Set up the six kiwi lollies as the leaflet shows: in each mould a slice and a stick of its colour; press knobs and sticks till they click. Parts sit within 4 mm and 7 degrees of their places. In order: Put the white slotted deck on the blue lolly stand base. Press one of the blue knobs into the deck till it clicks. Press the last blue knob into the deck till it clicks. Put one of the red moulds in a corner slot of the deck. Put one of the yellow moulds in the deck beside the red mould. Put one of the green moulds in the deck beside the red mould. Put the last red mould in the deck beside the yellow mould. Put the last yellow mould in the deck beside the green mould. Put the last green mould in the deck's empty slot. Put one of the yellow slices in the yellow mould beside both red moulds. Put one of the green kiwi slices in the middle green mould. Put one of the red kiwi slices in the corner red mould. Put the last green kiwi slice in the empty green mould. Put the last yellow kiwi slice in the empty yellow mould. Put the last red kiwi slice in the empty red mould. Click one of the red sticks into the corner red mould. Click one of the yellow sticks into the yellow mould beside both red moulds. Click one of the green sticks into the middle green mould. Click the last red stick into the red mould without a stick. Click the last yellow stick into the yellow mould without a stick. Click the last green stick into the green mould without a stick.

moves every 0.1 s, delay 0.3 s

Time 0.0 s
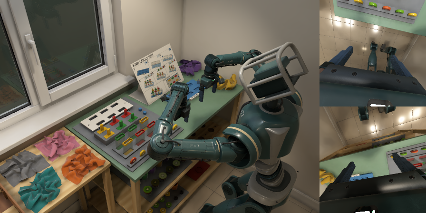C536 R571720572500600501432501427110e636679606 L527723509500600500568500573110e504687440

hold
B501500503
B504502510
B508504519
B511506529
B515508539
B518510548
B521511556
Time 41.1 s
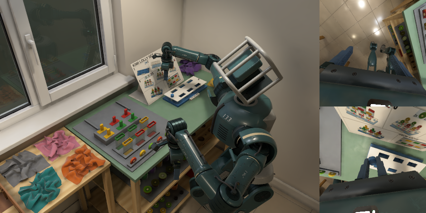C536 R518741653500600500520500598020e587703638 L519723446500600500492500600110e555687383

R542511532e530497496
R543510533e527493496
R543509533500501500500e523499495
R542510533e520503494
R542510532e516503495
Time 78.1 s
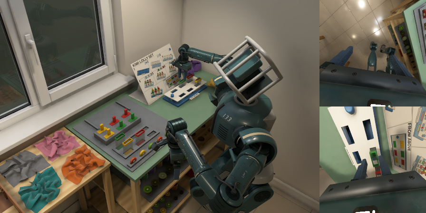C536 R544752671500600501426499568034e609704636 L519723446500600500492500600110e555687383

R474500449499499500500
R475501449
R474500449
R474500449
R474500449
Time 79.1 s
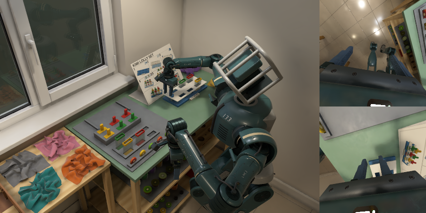C536 R517750619500600500426500567034e589701638 L519723446500600500492500600110e555687383

R474500449e453493486
R474500450e453492483
R474500450e453491479
R475501450e453496475
R475500449500499500500e454497471
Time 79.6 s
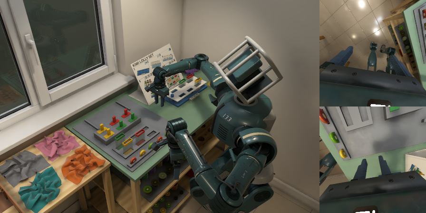C536 R503751591500600500425500566034e565699634 L519723446500600500492500600110e555687383

R475501449e456495467
R474500449e458496463
R475499450
R477501453
R479502458
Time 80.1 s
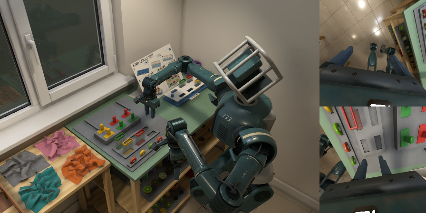C536 R490751564501600500425500566034e539696619 L519723446500600500492500600110e555687383

R485507471
R492511485
R497509496
hold
hold
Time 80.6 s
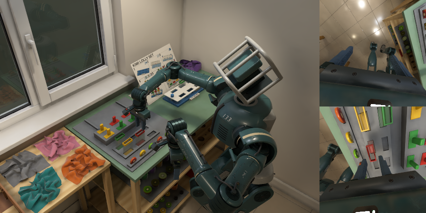C536 R478752541501600500425500566034e523696600 L519723446500600500492500600110e555687383

hold
hold
R501510499
R501520499
R500522499
R500517500
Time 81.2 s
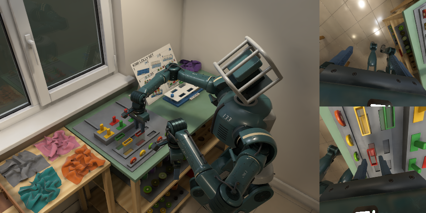C536 R477754540500600500425500566034e523697600 L519723446500600500492500600110e555687383

R500509500
R500503500
hold
R500500500500500500466
hold
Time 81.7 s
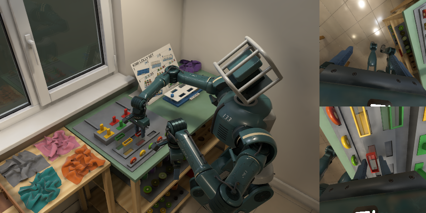C536 R478763540500600500425500566034e522701599 L519723446500600500492500600110e555687383

hold
hold
hold
hold
R500487501
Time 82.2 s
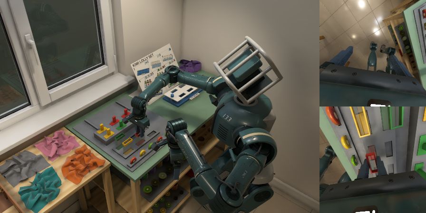C536 R478763540500600500425500566021e522701599 L519723446500600500492500600110e555687383

R502476503
R508475512
R516483524
R523490535
R528495543
R530497545e538497540
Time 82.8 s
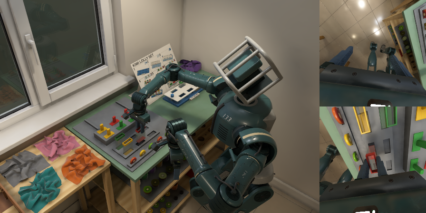C536 R479756542500600500425500566021e524698602 L519723446500600500492500600110e555687383

R530498546
R530498546
R530498546
R529497545
R530497545
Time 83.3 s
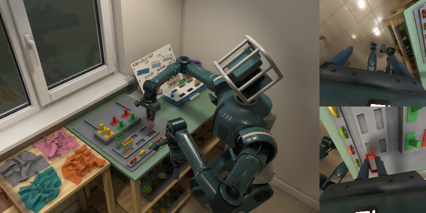C536 R493752564499600500425500566021e542696621 L519722446499600500492500600110e555686383

R530497546500501500500
R530497546
R530498546e551508510
R530498545e550509506
R529497545e549508501
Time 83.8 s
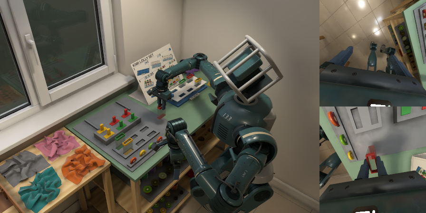C536 R510751588499600500425500566021e568699635 L519723446500600500492500600110e555686383

R530497546e547508498
R530498546
R530498546501501499500
R530497545
R530497545e534507491
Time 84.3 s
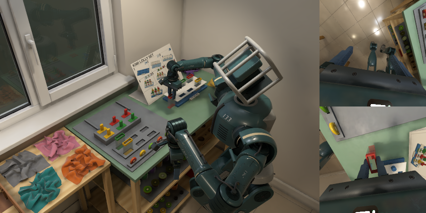C536 R526750613499600499425500566021e596703638 L519722446500600500492500600110e555687383

R530498546
R530499546500500500500
R530498545e524494491
R529497545e518491493
R527498542501501500500e514493494
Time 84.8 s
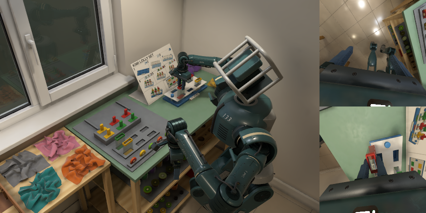C536 R542748637500600500426500567021e615706634 L519723446500600500492500600110e555687383

R524500537e508500496
R517505525e506501497
R509511513
R503509505
hold
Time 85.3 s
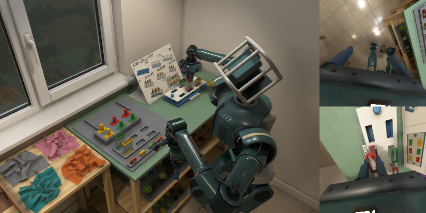C536 R557748660500600500426500568021e624704630 L519722446500600500492500600110e555687383

hold
hold
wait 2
R499500499499500499500
R498503499
R499510500
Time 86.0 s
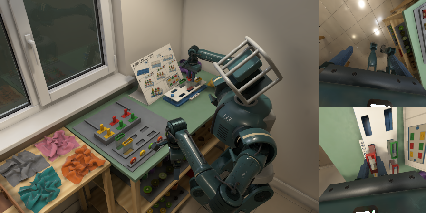C536 R559751663500600500426500568021e625704630 L519723446500600500492500600110e555687383

R500516500
R500519500
R500520500
R500518500e499506500
R500515500
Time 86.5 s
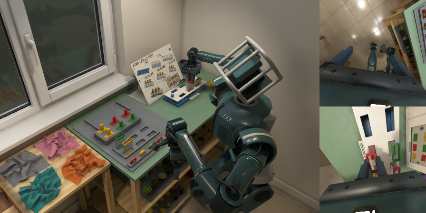C536 R559756663501600499426501568021e625704630 L519723446500600500492500600110e555687383

R500509500
hold
R500500500
hold
R500500500499500500513
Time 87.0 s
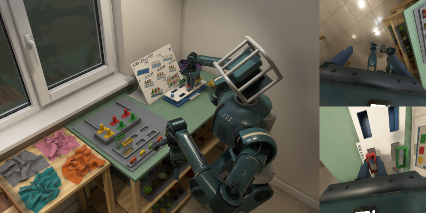C536 R559763663501600499426501567021e625706630 L519723446500600500492500600110e555687383

hold
hold
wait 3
R500485500501500500500
R499471499
R495469493501500501500
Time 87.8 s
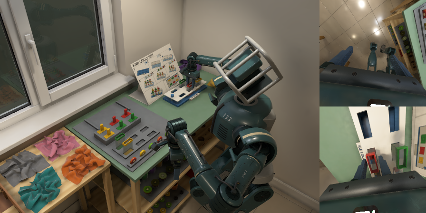C536 R559763663501600498426502567034e624706630 L519723446500600500492500600110e555687383

R489476484
R480486471e494501503
R472495460e487504506
R468500455
R469501454
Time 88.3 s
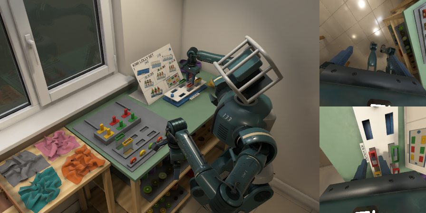C536 R556752660500600500426500568034e625703630 L519723446500600500492500600110e555687383

R469500454
R469500454
R468500454e467498510
R469500454500499500500e462499508
R469500454e458499507
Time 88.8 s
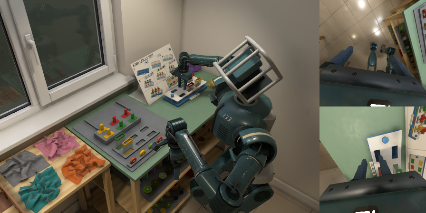C536 R541750637500600500426500568034e615703634 L519723446500600500492500600110e555687383

R469500454
R469501454499500500500
R468500454
R468500454
R469500454
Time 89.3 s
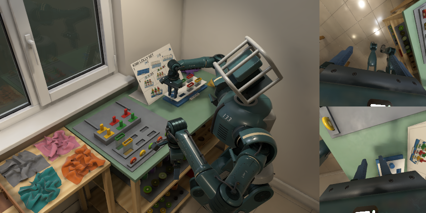C536 R524750612500600501426499567034e593701638 L519723446500600500492500600110e555687383

R469500454
R469500454500499500500e449495482
R469500455
R468499455
R469500454
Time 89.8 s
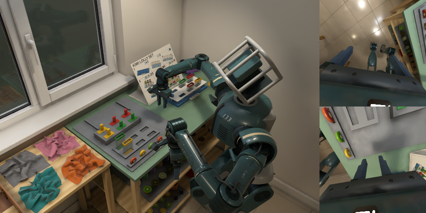C536 R507750588500600500426500567034e565700634 L519723446500600500492500600110e555687383

R469500454
R469500454
R469500454
R469500454499499501500e466495459
R469500455
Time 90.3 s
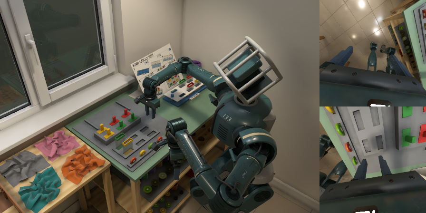C536 R490750563501600501425500566034e539698619 L519723446500600500492500600110e555687383

R469500455
R469501455
R470501457
R474502463
R483507475
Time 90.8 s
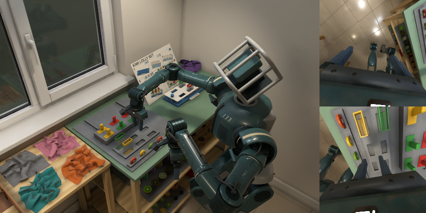C536 R474750539500600500425500566034e521697596 L519723446500600500492500600110e555687383

R491511488
R496508497
R498503500
hold
hold
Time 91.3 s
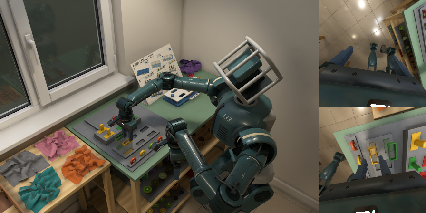C536 R462753522500600500425500566034e514698576 L519723446500600500492500600110e555687383

hold
R499510501
R498520501
R499523501
R500517500
R500509500
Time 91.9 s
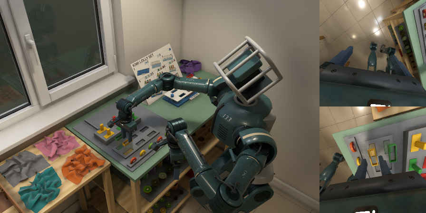C536 R462755522500600500425500566034e514699576 L519723446500600500492500600110e555687383

hold
hold
R500500500500500500466
hold
hold
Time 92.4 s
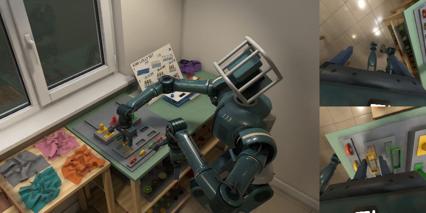C536 R462763522500600500425500566034e514703576 L519723446500600500492500600110e555687383

hold
hold
hold
R500487500
R501474502
R506472512
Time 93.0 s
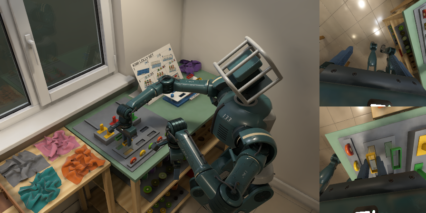C536 R461763522500600500425500566021e514703576 L519723446500600500492500600110e555687383

R512479524
R518487538
R523493547
R526496551
R526497551
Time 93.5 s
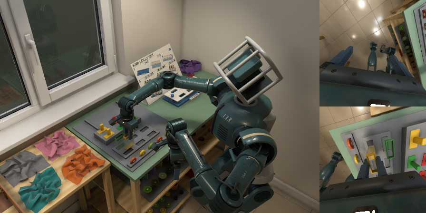C536 R464753527499600500425500566021e515698582 L519723446500600500492500600110e555687383

R526497551
R526496552
R526496552
R525497552501501499500
R525497551e539498531
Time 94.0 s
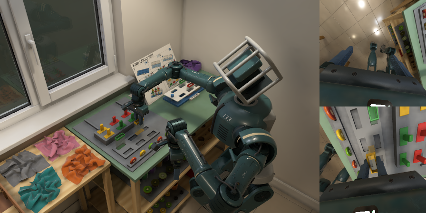C536 R477750553499600499425500566021e529698608 L519723446500600500492500600110e555687383

R525496551
R526496551
R526497551
R526497551
R526497551
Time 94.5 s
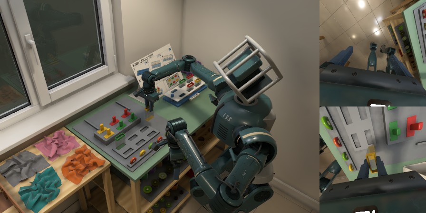C536 R491748581500600500425500566021e550698627 L519722446499600500492500600110e555686383

R526497552
R525496552500501500500
R525496551
R526496551e536505503
R526497551e532506501
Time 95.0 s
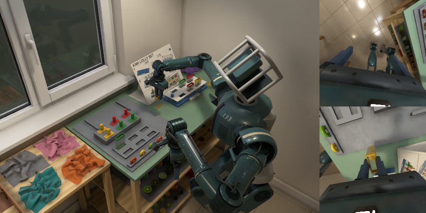C536 R505747608500600500425500566021e574699637 L519723446500600500492500600110e555687383

R525498551e529505499
R525499551e526504498
R526500550e522504497
R524503548e518503498
R521507542e513502498
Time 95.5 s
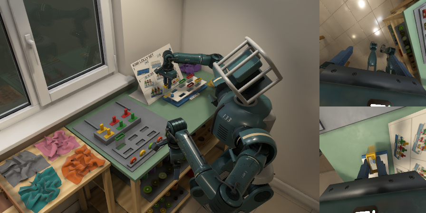C536 R519745636500600499426500567021e593701638 L519723446500600500492500600110e555687383

R514513528
R506515513
R502511504
hold
hold
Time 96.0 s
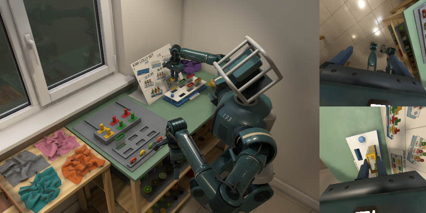C536 R531748658500600499426501567021e601703637 L519723446499600500492500600110e555687383

hold
hold
R499500499501501501500
R498503498502501502500
R499510499
R500516500
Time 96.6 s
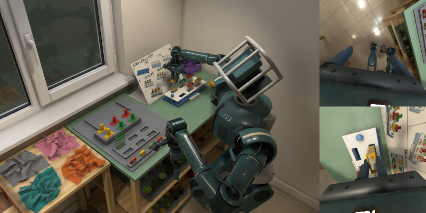C536 R531751659500600500426500567021e602703637 L519723446500600500492500600110e555687383

R500519500
R500519500
R500518500
R500515500
R499509500
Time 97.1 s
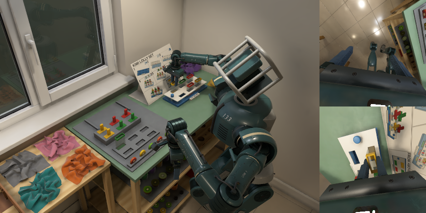C536 R531758659499600501426498568021e603703637 L519723446500600500492500600110e555687383

hold
hold
hold
R500499500500500500513
hold
hold
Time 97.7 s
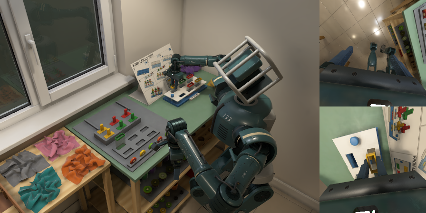C536 R530763659499600501426498568021e602702637 L519723446500600500492500600110e555687383

hold
hold
hold
R500486500
R500472498499500499500
R495469491e494501501
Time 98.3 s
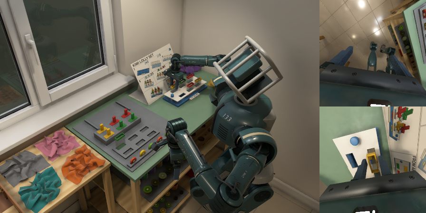C536 R530763659499600501426498568034e602702637 L519723446500600500492500600110e555687383

R488476482499500499500e491503501
R480486469
R474495458
R471500453
R469501452
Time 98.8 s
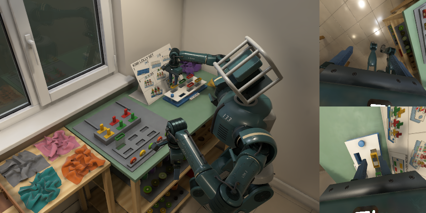C536 R527751654499600500426499568034e601703637 L519723446500600500492500600110e555687383

R469501452
R470500452
R470500452499499500500
R470500452
R470500452
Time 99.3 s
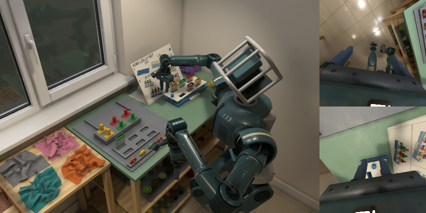C536 R511750629500600501426500568034e587701638 L519723446500600500492500600110e555687383

R470500452
R470500453e457494485 Le500500500
R470500453
R469499452
R470500452500499500500
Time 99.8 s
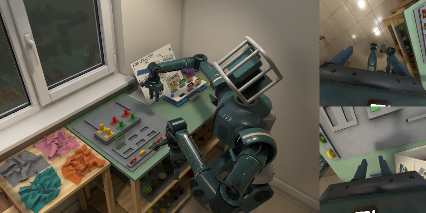C536 R495750603500600500426500567034e565700634 L519723446500600500492500600110e555687383

R470500453
R470500453
R470500452
R470501452e466496463
R470501453
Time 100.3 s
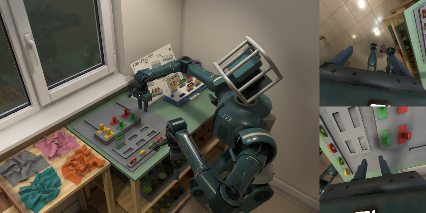C536 R479750578501600500425500566034e542698622 L519723446500600500492500600110e555687383

R470499453
R470499452
R470500453500499501500
R472501455
R475502460
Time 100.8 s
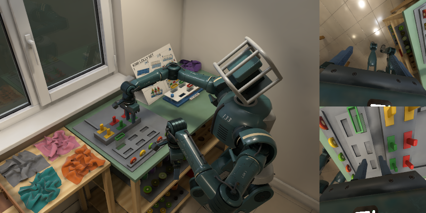C536 R463750552501600500425500566034e523696600 L519723446500600500492500600110e555687383

R483507474
R491511487
R496509496
hold
hold
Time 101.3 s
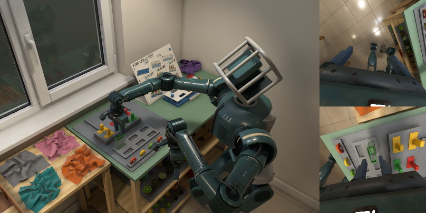C536 R451752533500600501425500566034e513697574 L519723446500600500492500600110e555687383

hold
hold
R501511501
R502522501
R501524501
R500518500
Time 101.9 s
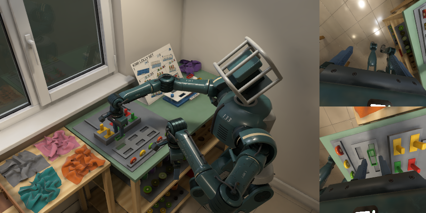C536 R450754532500600500425500566034e513699572 L519723446500600500492500600110e555687383

R500510500
hold
hold
R500500500499500500466
hold
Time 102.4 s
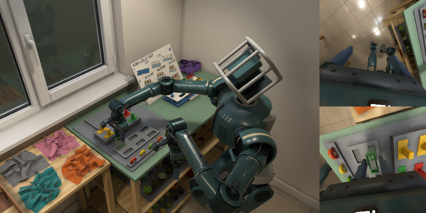C536 R450763532500600500425500566034e513703573 L519723446500600500492500600110e555687383

R500500500500500500500
hold
hold
hold
R501487500
